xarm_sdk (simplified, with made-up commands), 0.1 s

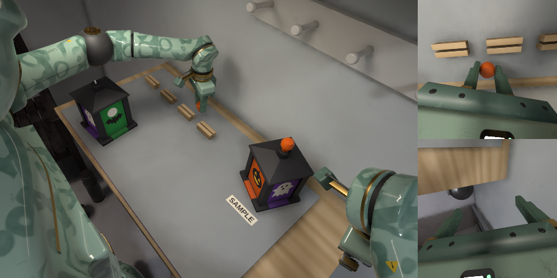R 507 -343 243, 43 -10 -90, 89 19 41, 110. L 621 236 64, 0 0 -100, 30 95 0, 30. Base. Camera 162 -286 695, 46 47 -76, 76 -65 6
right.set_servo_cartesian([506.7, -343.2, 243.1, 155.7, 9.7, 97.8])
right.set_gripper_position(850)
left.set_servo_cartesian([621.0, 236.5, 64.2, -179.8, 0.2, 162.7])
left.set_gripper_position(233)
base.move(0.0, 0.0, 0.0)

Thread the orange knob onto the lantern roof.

right.set_servo_cartesian([505.9, -342.6, 243.8, 155.7, 9.8, 97.8])
left.set_servo_cartesian([587.0, 256.3, 99.6, -179.7, 0.1, 148.7])
left.set_gripper_position(172)
base.move(0.2, 0.0, 0.0)
